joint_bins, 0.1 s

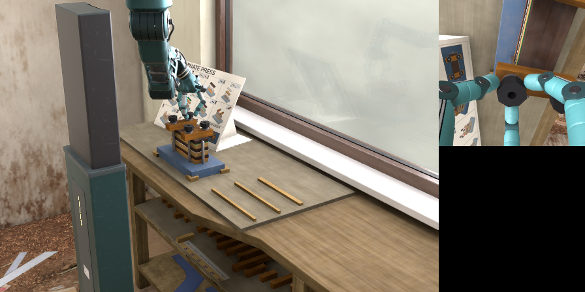R joints -58 36 70 -38 -94 -111, 405 396 198, 0 0 -100, -95 31 0, 36, tips 0 -26 151, 23 13 152, -24 14 152. Torso joints 788. Base. Camera -607 -1534 926, 48 80 -37, 86 -51 0

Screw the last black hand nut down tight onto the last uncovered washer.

132 121 140 148 145 87 64 128 129 129 129 128 128 129 127 128 128 128 128 128
